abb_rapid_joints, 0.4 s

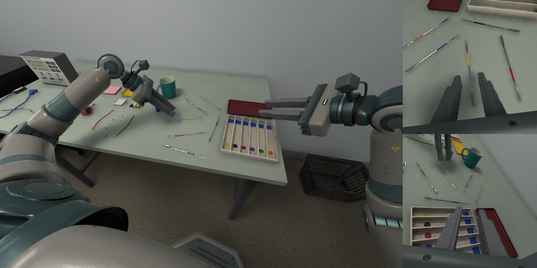R joints 50 23 -24 131 -112 88 -13, 556 -12 173, 39 78 -49, 91 -24 35, 30. L joints 32 66 -13 117 -84 81 -23, 548 348 61, 32 -55 -77, -86 -51 0, 32. Torso joints 536. Camera 128 32 461, 63 26 -73, 39 -92 0
T_ROB_R: MoveAbsJ [50.4,23.1,-24.1,131.1,-112.0,87.6,-13.1], vmax, fine, tool0;
T_ROB_R: g_MoveTo 29.6;
T_ROB_L: MoveAbsJ [31.6,65.8,-12.7,116.7,-84.2,81.2,-23.1], vmax, fine, tool0;
T_ROB_L: g_MoveTo 31.5;
Set_torso [536.4];

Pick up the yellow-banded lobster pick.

T_ROB_R: MoveAbsJ [50.4,23.1,-24.1,131.1,-112.0,87.6,-13.0], vmax, fine, tool0;
T_ROB_L: MoveAbsJ [30.7,64.4,-14.0,116.7,-86.4,80.1,-23.2], vmax, fine, tool0;
T_ROB_L: g_MoveTo 24.5;
